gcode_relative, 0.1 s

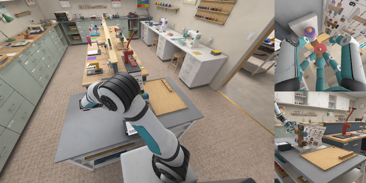R 542 179 219, 34 -74 -58, 21 -54 81, 44, tips 0 -53 147, 50 -17 147, 9 13 149, 13 -17 94, -21 -6 147. Base. Camera 20 166 843, 67 -20 -71, -28 -96 0

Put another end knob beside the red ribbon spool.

G91 G1 X4.7 Y-2.3 Z-6.0 A0.2 B-0.1 C-0.2 S41.5
